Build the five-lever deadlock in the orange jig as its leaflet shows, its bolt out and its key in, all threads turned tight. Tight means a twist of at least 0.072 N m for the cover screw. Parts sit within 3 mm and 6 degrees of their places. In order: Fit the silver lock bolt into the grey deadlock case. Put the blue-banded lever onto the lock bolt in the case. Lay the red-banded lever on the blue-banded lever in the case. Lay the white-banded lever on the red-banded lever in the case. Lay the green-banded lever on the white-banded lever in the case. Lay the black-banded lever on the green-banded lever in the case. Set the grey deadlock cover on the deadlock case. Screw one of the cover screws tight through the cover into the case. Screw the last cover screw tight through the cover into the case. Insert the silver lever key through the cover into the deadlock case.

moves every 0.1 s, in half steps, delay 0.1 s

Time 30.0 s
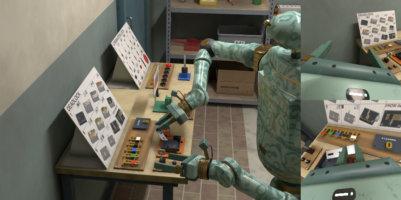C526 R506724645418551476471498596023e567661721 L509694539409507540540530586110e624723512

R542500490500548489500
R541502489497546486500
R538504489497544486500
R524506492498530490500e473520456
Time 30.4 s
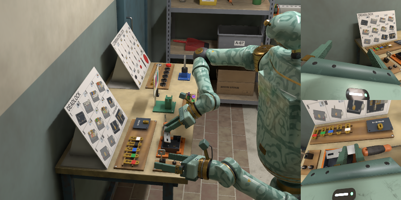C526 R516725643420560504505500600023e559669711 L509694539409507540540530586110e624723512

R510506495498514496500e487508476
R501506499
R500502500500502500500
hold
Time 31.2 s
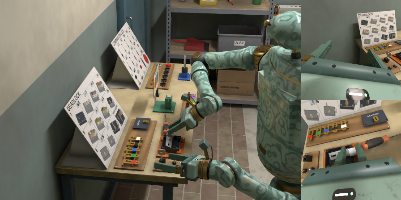C526 R518727642423563512515500599042e556672705 L509694539409507540540530586110e624723512

hold
hold
R503502500500498506500
R506506500500496514500
R508512500503494520500
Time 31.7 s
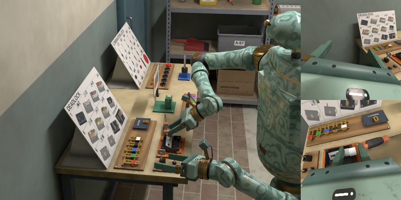C526 R518727642421560511514501599042e556672705 L509694539409507540540530586110e624723512

R508514500504494523500
R503514500503496517500
R497512500500498508500
R497510500500498503500
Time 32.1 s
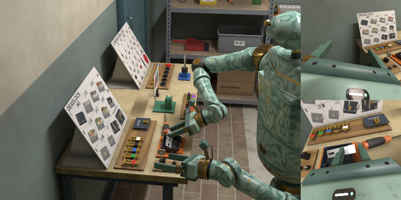C526 R519730642413549510511500599042e557678704 L509694539409507540540530586110e624723512

hold
R500502500
R500500500500500500471
hold
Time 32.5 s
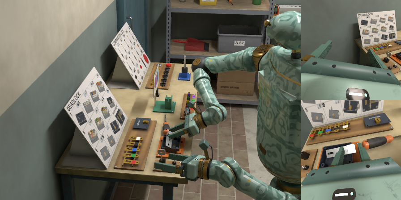C526 R519731642413548509510500599042e557678704 L509694539409507540540530586110e624723512

hold
hold
hold
R501492501499500499500
R501484501498500496500
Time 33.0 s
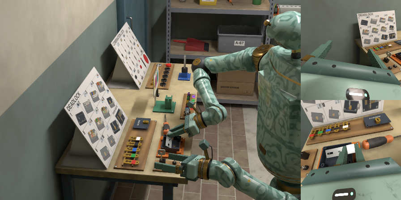C526 R519731642413549509510500599024e557678704 L509694539409507540540530586110e624723512

R500484503498504487500
R499488501498506479500
R500492503498506473500
R500494503496504472500
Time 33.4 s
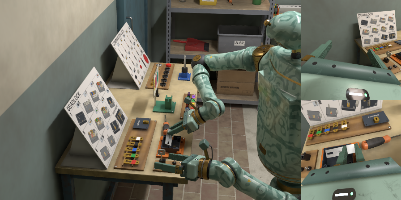C526 R518729643420559510513500599024e557675705 L509694539409507540540530586110e624723512

R500494503496504475500
R500494503496504477500
R501496501497502486500
hold
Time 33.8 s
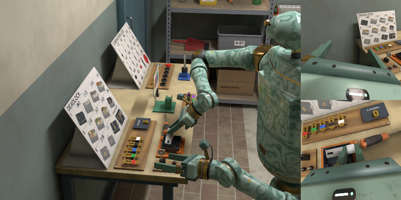C526 R518728643432572511515500599024e556669707 L509694539409507540540530586110e624723512

hold
hold
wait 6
R503502500500502500500
R503506500e496496496
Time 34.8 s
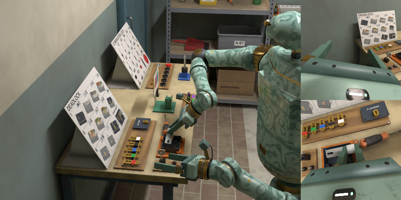C526 R519728643433573511516500599024e556669707 L509694539409507540540530586110e624723512

R501508499
R500506500
R501506501499500499500
hold
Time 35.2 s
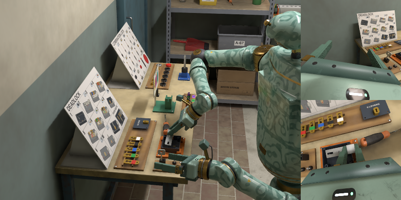C526 R519730643433573511516500599024e556669706 L509694539409507540540530586110e624723512

R504500498
R506500500500500497500
R503502500498500487500
R501504501497500480500
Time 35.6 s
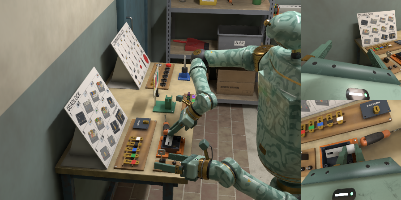C526 R519730643435575510516501599024e556669707 L509694539409507540540530586110e624723512

R500506500496500477500
R500508500497500480500
R500508500
R500508500
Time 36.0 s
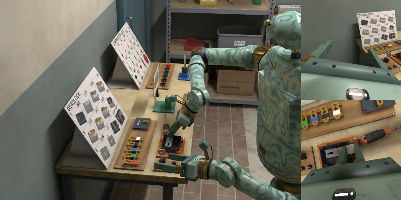C526 R519732643447584508516501599024e556666707 L509694539409507540540530586110e624723512

R500510500
R501510501
R501508501
R501506501
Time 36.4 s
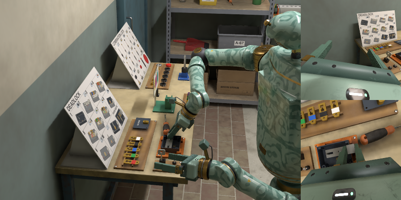C526 R519735643447584508516501599024e556667707 L509694539409507540540530586110e624723512

R501504499
R501502499
hold
hold
R501500501500500500512
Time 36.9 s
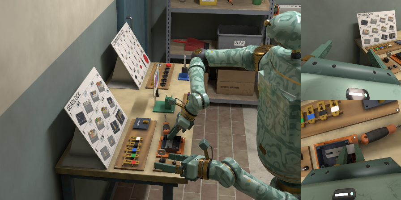C526 R519736643447584508516501599024e556668707 L509694539409507540540530586110e624723512

hold
hold
hold
R500492500
R500478500
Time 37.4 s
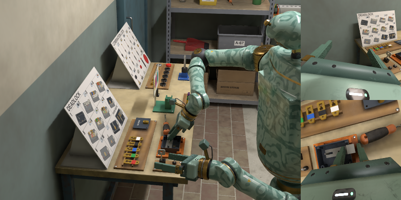C526 R519736643447584508516501599036e556668707 L509694539409507540540530586110e624723512

R500462497501498501500
R494450495500492506500
R483450489498484514500
R474470484496472524500
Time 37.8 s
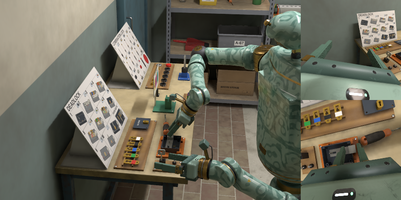C526 R517727642443582506512501599036e557664709 L509694539409507540540530586110e624723512

R468486478495462531500
R465494476494458533500
R464498474491456530500
R464500474490456529500
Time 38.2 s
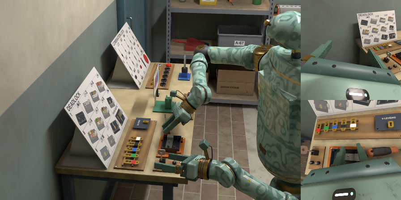C526 R511724638429570489488504599036e560666713 L509694539409507540540530586110e624723512

R461500474489454526500
R460502473488452522500
R458500472489450517540
R458500472492448512540
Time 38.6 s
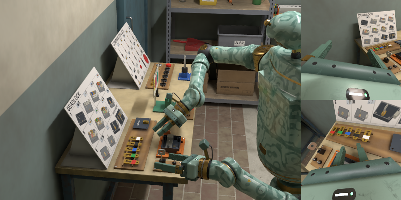C526 R502724633426554460456506590036e565667718 L509694539409507540540530586110e624723512

R458500472496448507540
R457502473500446503510
R457502473506448500500
R455500474511448497500
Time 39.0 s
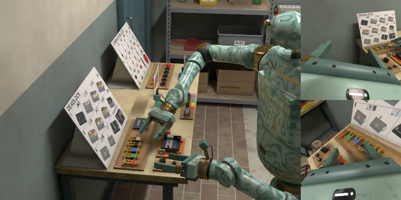C526 R493724626444549433425506566078e561664715 L509694539409507540540530586110e624723512

R457504476515450495500
R457514476520452497500
R462520476521456498500
R468518481517464499500e469522416
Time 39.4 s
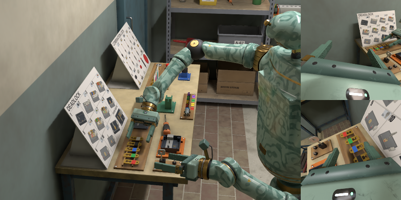C526 R484726620473557422406502534078e549655697 L509694539409507540540530586110e624723512

R478514488513476498500e483528440
R491508495507490498500e492518471
R499502499
hold
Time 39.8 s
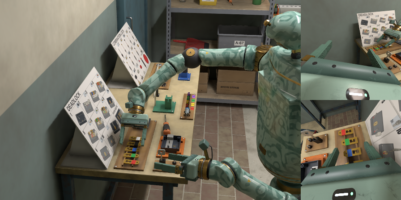C526 R479730617489565425401500515078e544659683 L509694539409507540540530586110e624723512

hold
hold
R503510500
R504520501497500500500
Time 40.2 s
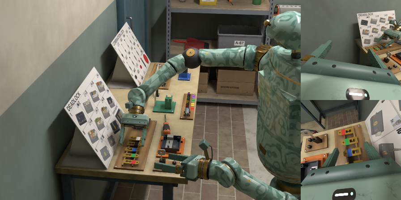C526 R479730617488565425401500515078e544659683 L509694539409507540540530586110e624723512

R504524501
R504520501
R503514500
R500506500500500500472
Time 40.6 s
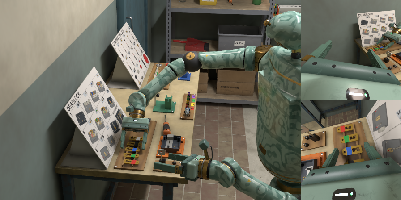C526 R480735618488564424401500515078e544663683 L509694539409507540540530586110e624723512

hold
hold
hold
R501496501
R503484500
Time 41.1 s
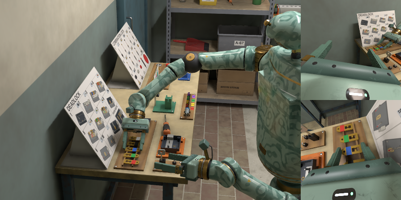C526 R480735618489564424401501515060e544664683 L509694539409507540540530586110e624723512

R504470501499504501500
R517466505493520504500
R531470510487538505500
R541476511483548506500
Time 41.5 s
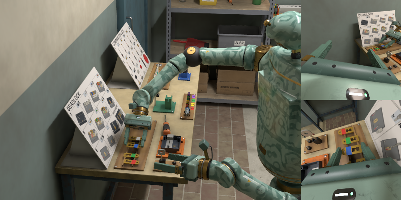C526 R482730618479561424403499525060e546659689 L509694539409507540540530586110e624723512

R543484510483550506500
R544494509486550506500
R543498510489552506500
R543498513493552504500e534546537
